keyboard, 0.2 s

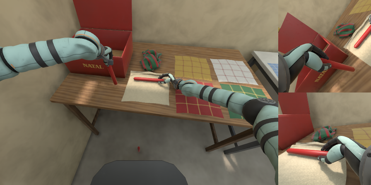R 135 543 510, -82 54 20, 17 -10 98, 18, tips 13 24 105, 17 54 105, 3 56 106. L -152 363 463, -8 98 17, -23 15 -96, 14, tips 12 -25 104, 17 -49 104, 3 -53 105. Base. Head 0 46. Camera 1361, 0 80 60, 100 0 0

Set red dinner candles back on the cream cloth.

R> x15 thumb -1 -2 0 index 1 1 0 L> x14
